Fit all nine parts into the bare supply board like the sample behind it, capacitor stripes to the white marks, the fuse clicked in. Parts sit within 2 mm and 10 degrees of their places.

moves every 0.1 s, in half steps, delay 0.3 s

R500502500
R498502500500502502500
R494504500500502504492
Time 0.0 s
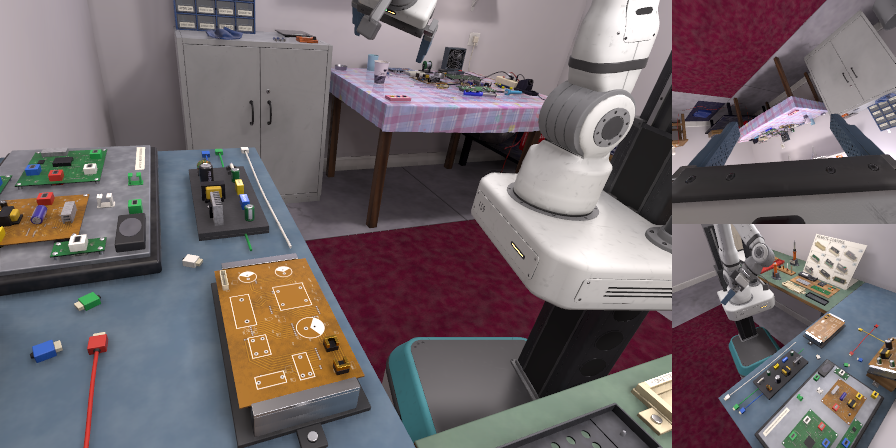C531 R529522442509562578408476530110e603442417

R482510497497508514500
R468516494494518526487
R448524491493532540500
R431532488491542552481
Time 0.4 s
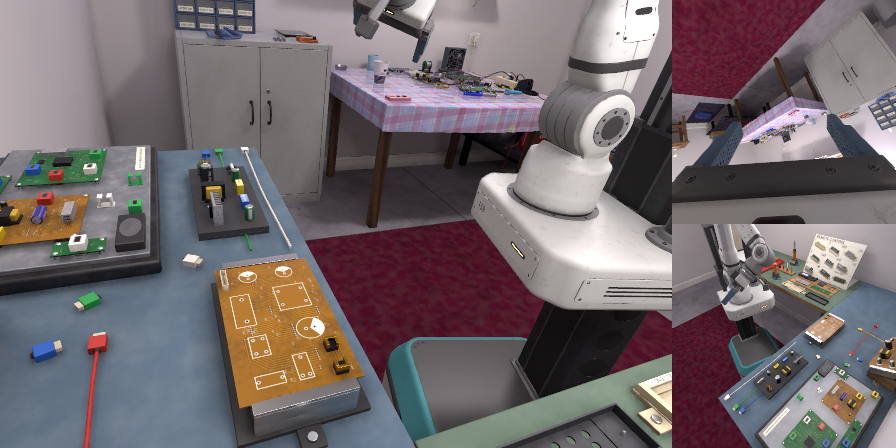C531 R528522442509563577409474532102e602442417

R417538487488550561500
R413538486486556565478
R413538488486558565500
R410540490484560563477
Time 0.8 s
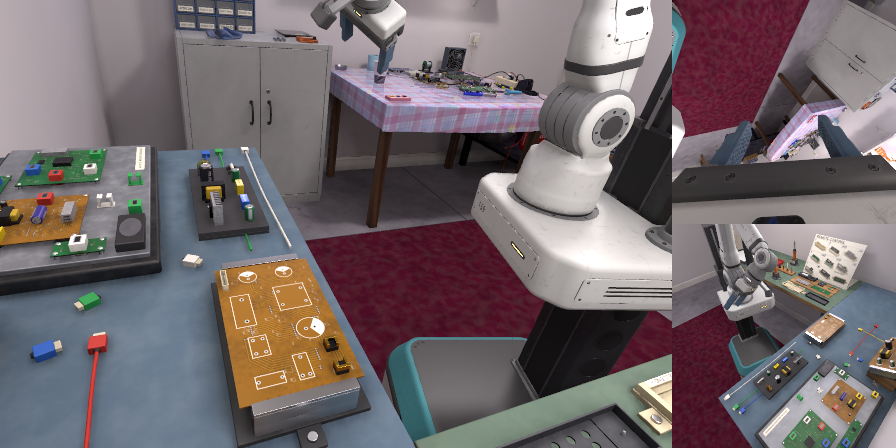C531 R514529439506571570438447558074e591444415

R410542494484562561500
R410544496484562561475
R410550496482564561500
R410558498482564559484
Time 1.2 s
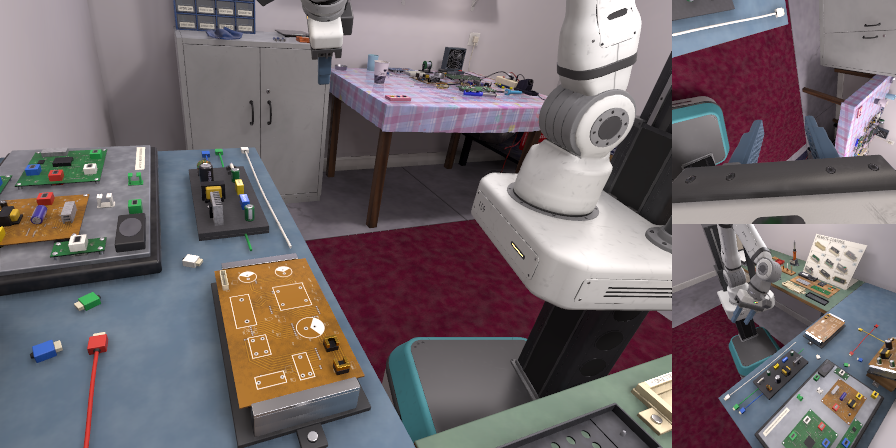C531 R495537437501579561497439579043e576449415

R408572502480566555500
R408586504478566555500
R415598507481562551500
R429604507481556543500
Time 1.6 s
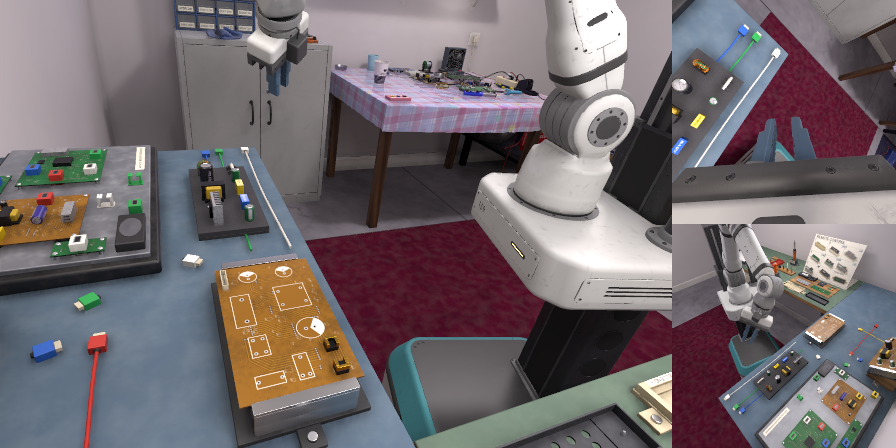C531 R478547437494585553550457575018e566454415

R446598504484544535500
R462580504488532525500
R480554501493520516500
R490532499495510508500
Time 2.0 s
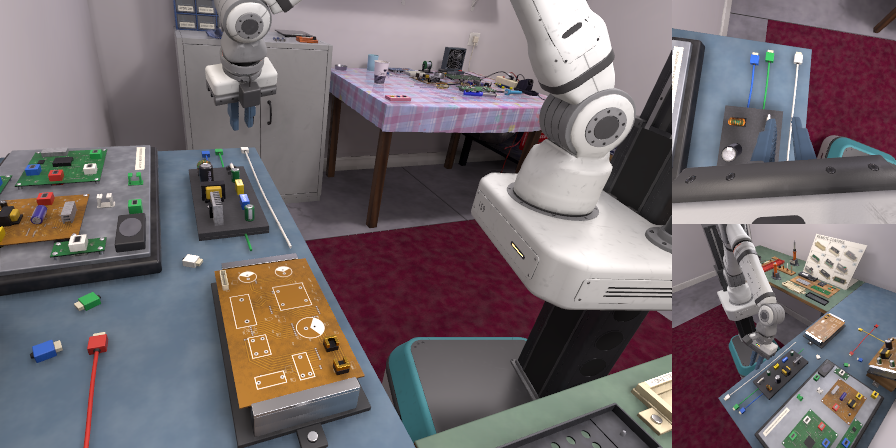C531 R461567438487588545588489547018e550465416

R498514500
hold
hold
hold
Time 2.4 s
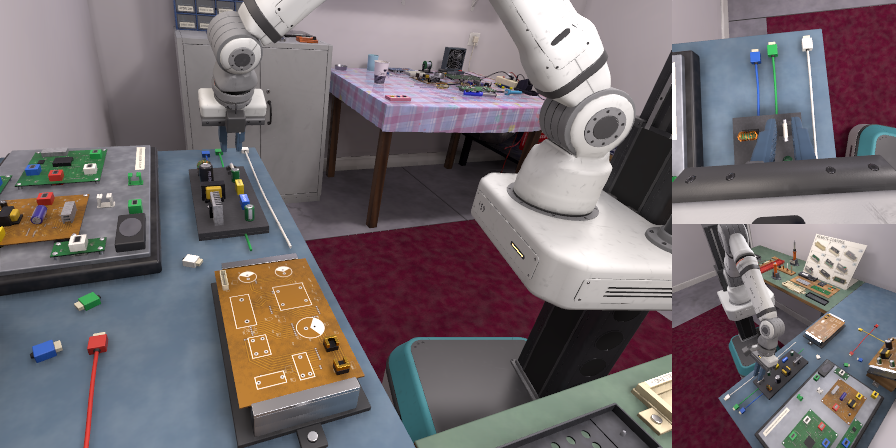C531 R457577438484589543594500535018e543472417

R500502500
hold
R500504500
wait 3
R500504498
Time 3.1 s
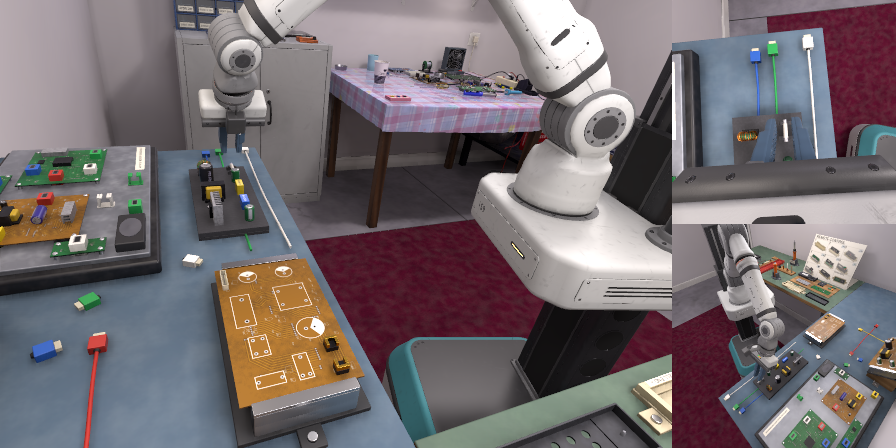C531 R457577438484589543594500535018e543472417

R502510496
R502520494
R502530494
R500534496
R500534498
R502526500
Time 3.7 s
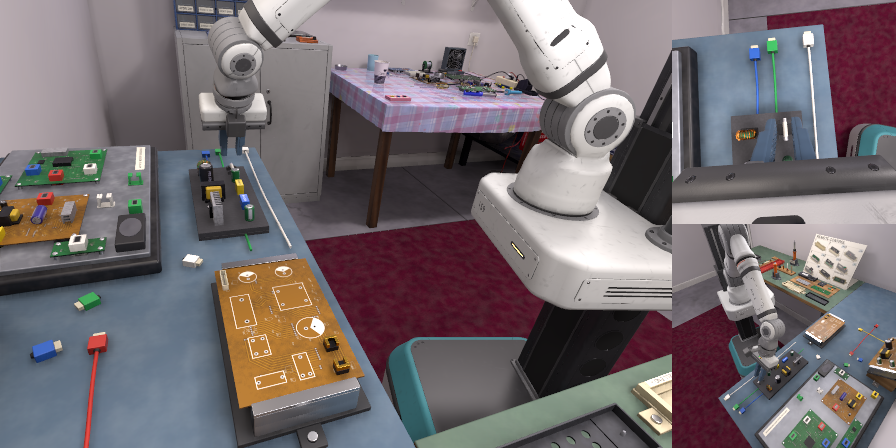C531 R457579437484589543594500535018e542473417

R502514500500500500482
R500506500
hold
hold
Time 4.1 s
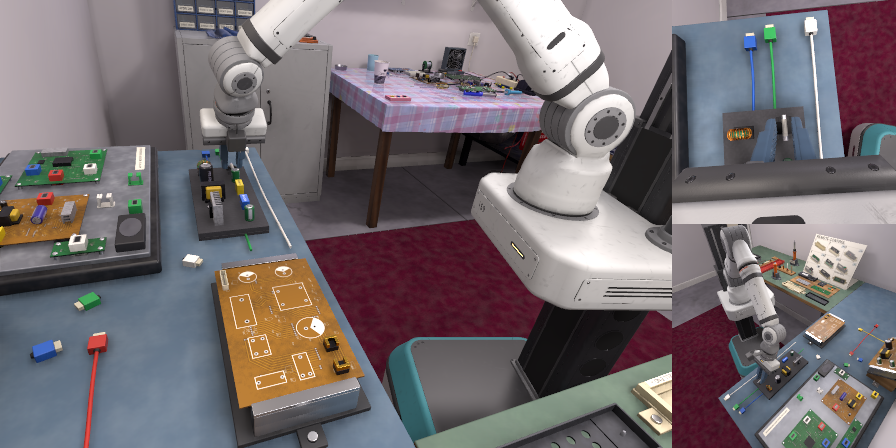C531 R457585437484589543594500535018e539475416

hold
hold
R500500500
R500496500
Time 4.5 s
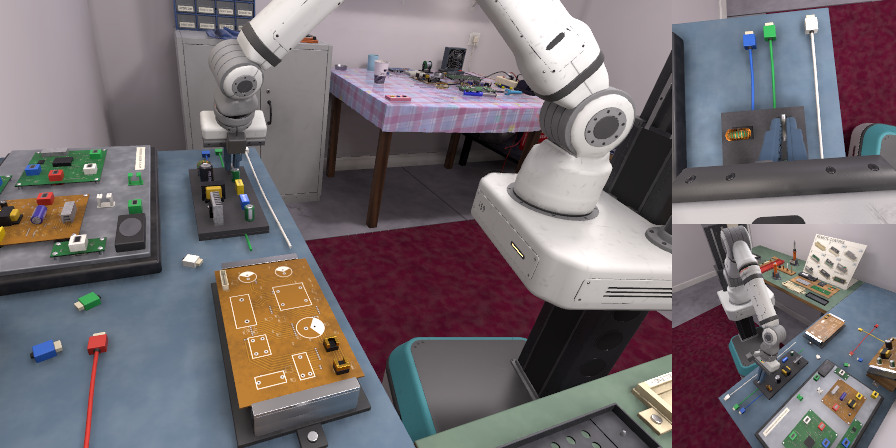C531 R457586437484589543594500535005e539476416

R500488500
R504468494498496500500
R507448486498488500500
R518434463498472500500
R528436438496454498500
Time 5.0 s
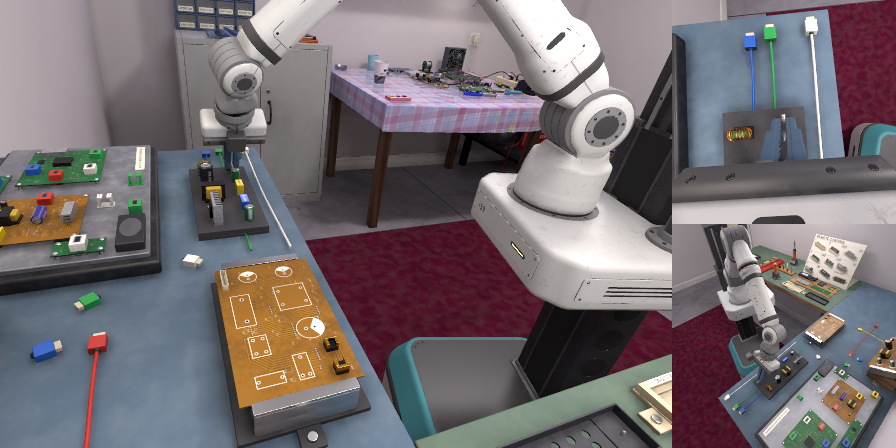C531 R457585437484589543594500535005e540475416

R540452408494434496500
R549472387494418494500
R554490375495408492500
R556498371497406492500
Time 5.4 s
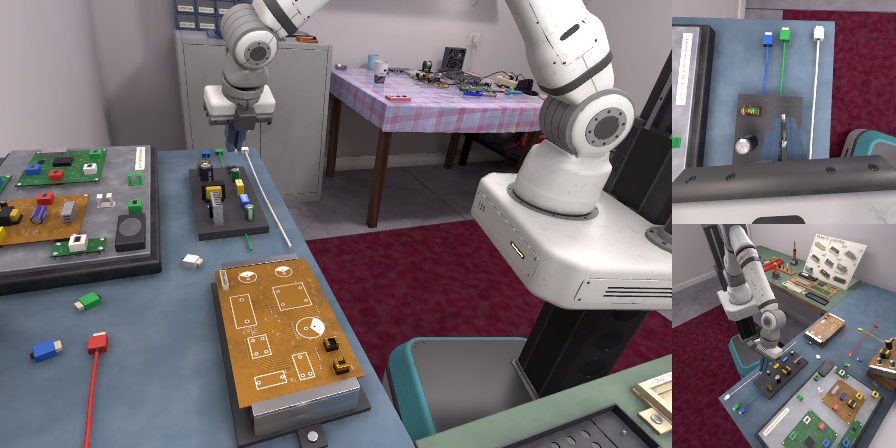C531 R462571427474590535581500558005e554462414

R554502371498404494500
R554504371498404496500
R554504373498406496500
R554504375500408498500
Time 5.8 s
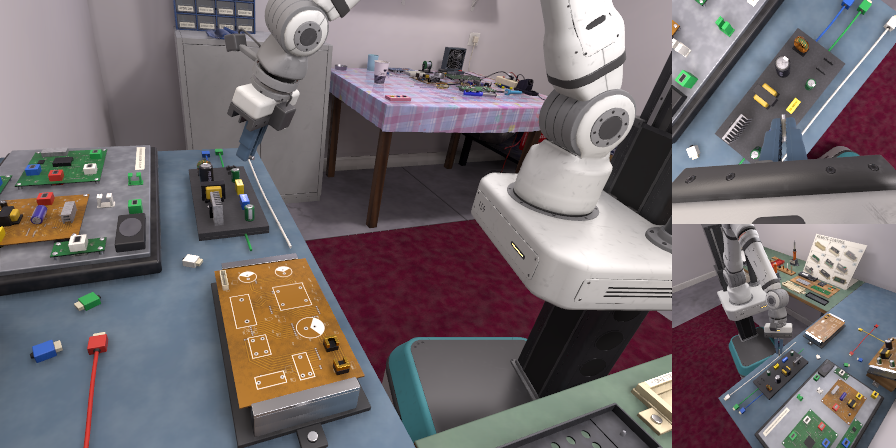C531 R472568404464592515537500593005e564456410

R554504375500408498500
R554504375498408500500
R552504373496408500500
R554504371496406502500
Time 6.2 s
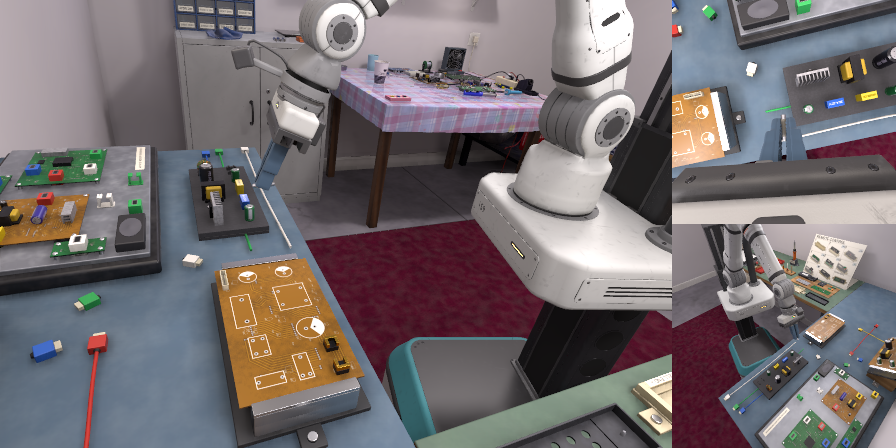C531 R483568378465593490470499595005e570453406

R555504367494404502500
R555504367492404501500
R554512373492406499500
R552522381490412499500
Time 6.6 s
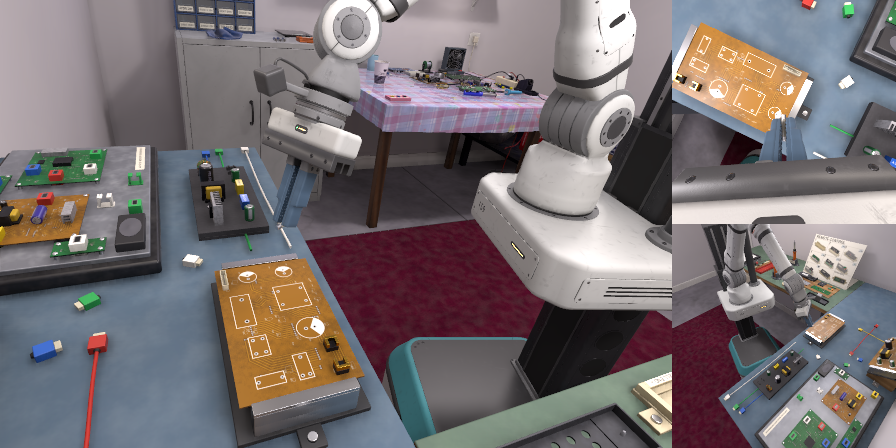C531 R496568349481592467412499548005e570454398

R543530401490428499500
R531536426492446497500
R519530457496468498500
R507520480498486498500
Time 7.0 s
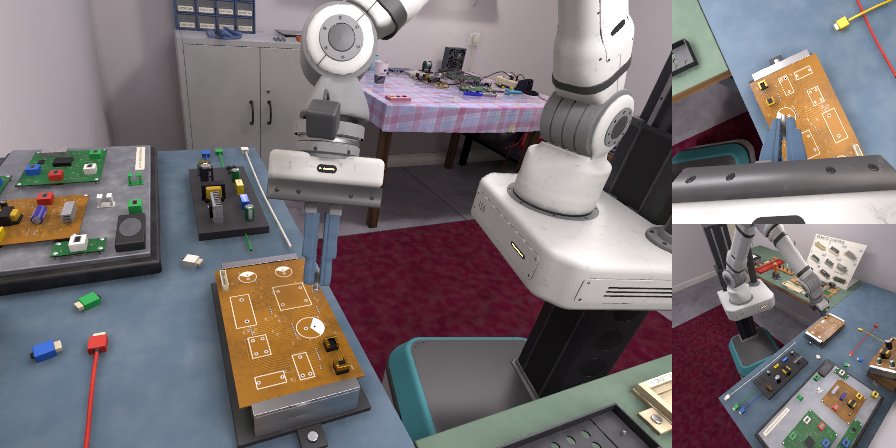C531 R506570326503591458400500492005e566459390

R502510494498496500500
hold
hold
hold
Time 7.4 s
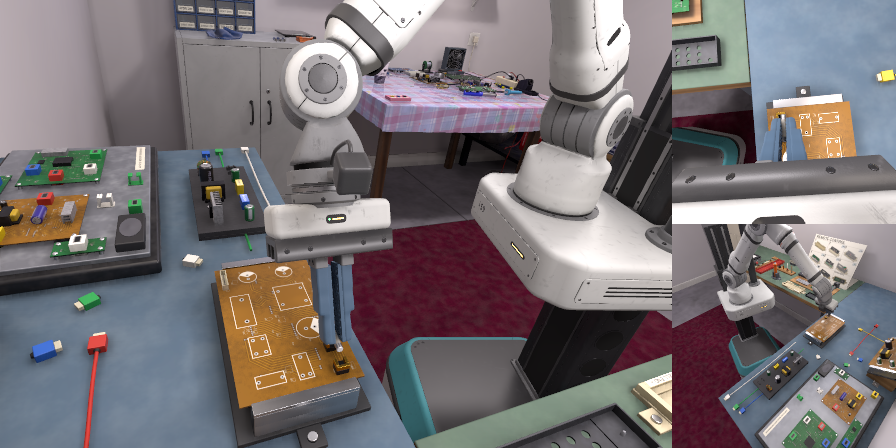C531 R510575315516589457406500466005e561466383

R504506504
R506512506500498500500
R504516504
R502516502
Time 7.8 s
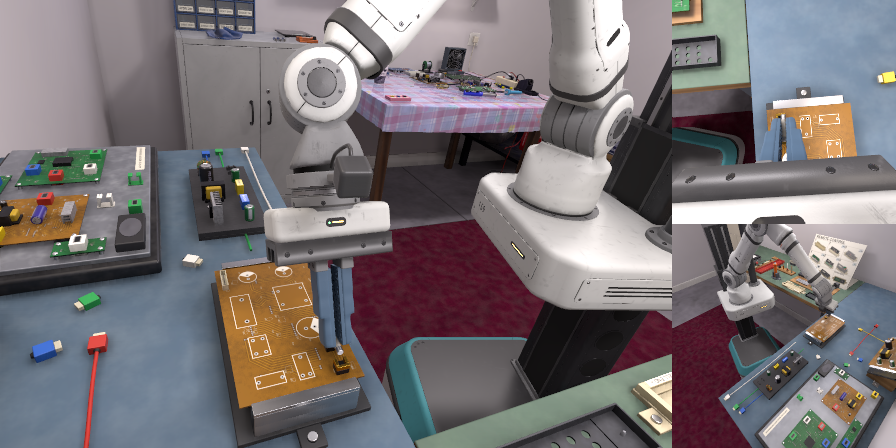C531 R510576315516589457406500465005e561466383

R500516500
R500514500
R500516500
R500518500
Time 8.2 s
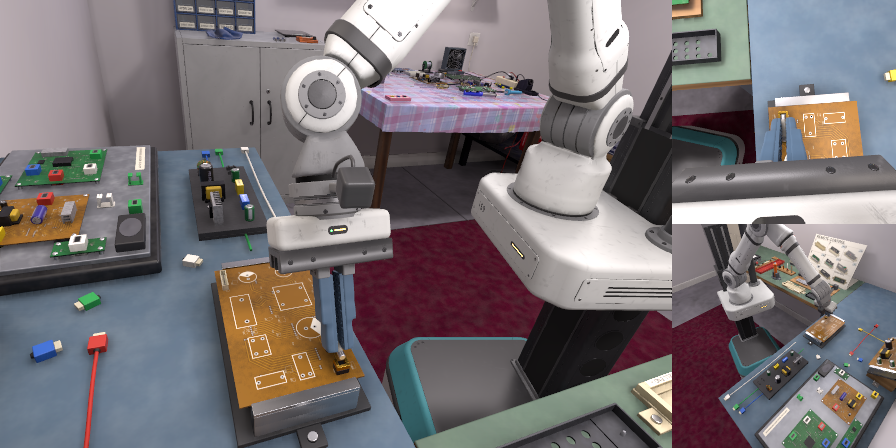C531 R511578316516589457406500465005e560467382

R500518500
R500522502
hold
R500524502
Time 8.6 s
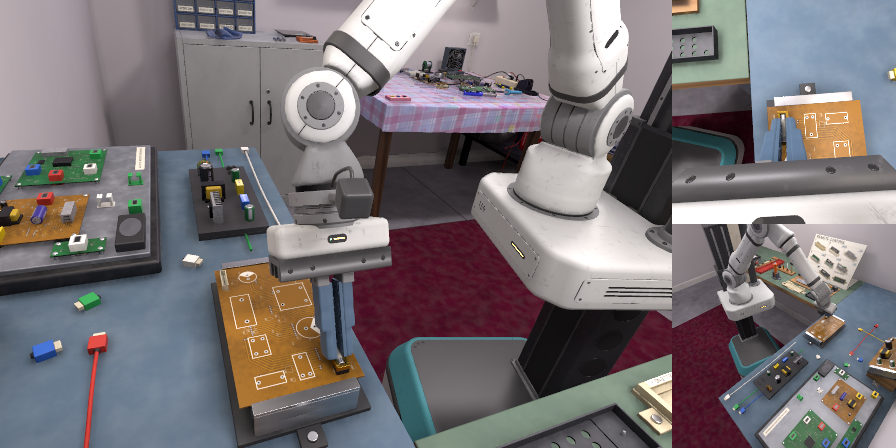C531 R511580316516589456406499465005e559468382

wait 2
R500516502
R500510502
R500504502
R500502502502500500510
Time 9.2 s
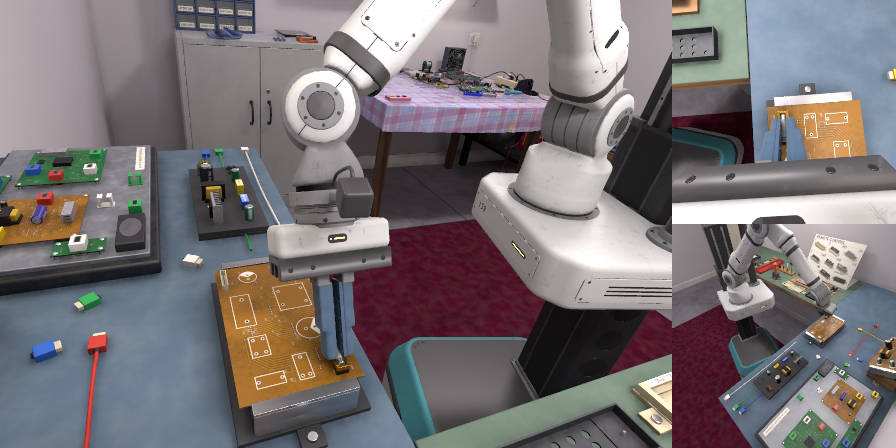C531 R511580316516588456406499465005e559468382

R500500502
hold
hold
hold
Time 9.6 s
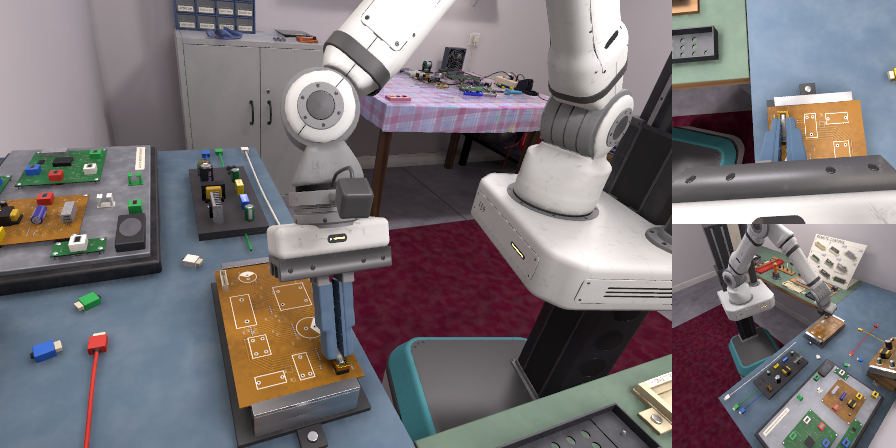C531 R511580316516589456406499465005e559468382

R500496500
R500488500
R500472504500504500500
R495462510500512500500
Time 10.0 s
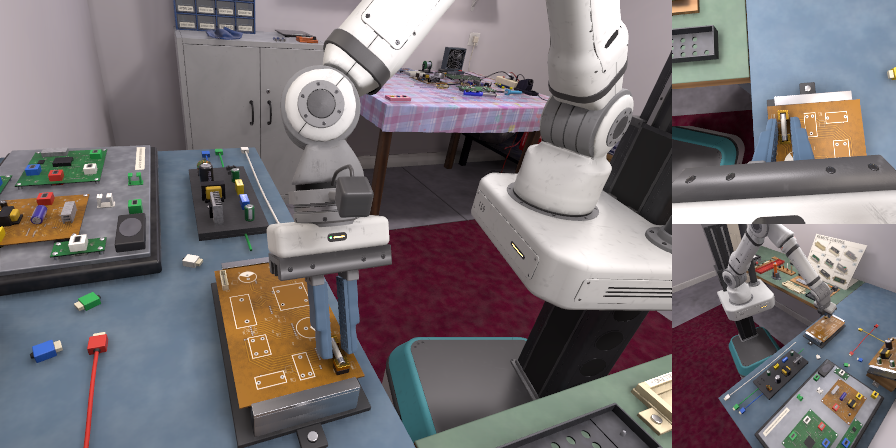C531 R511580316516589457406500465015e559467382

R488464525502528500500
R479476545504546500503
R470490564506568500500
R463498580506582500505
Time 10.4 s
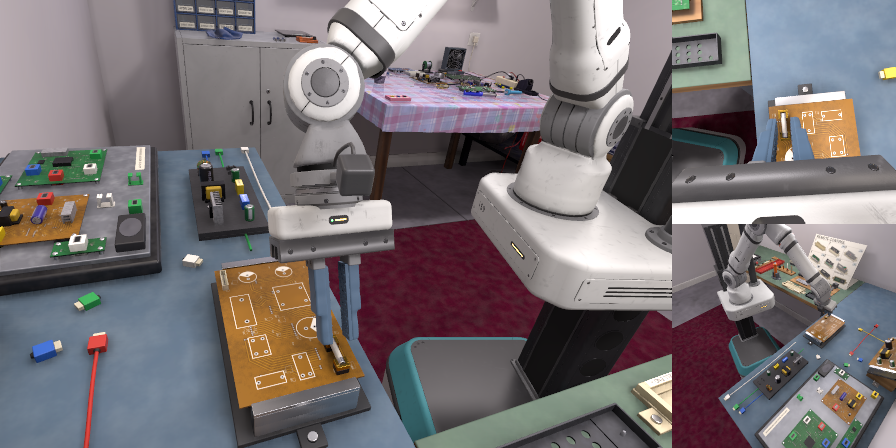C531 R511575317514589456405500468015e562465384

R460502588506590498500
R458502587506592498503
R461502582506588496500
R465502576504582496500
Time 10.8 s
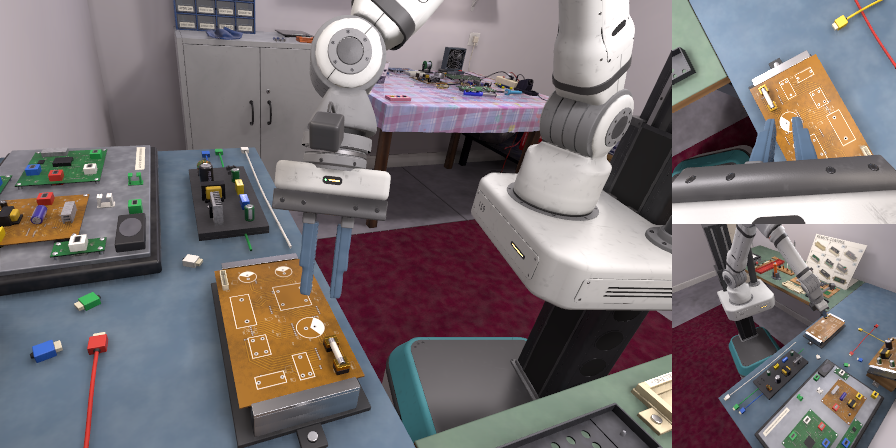C531 R505571329494590458401500513020e568458391

R465502574504578496500
R465504572502576498500
R465504572502578498500
R465502576500582496500
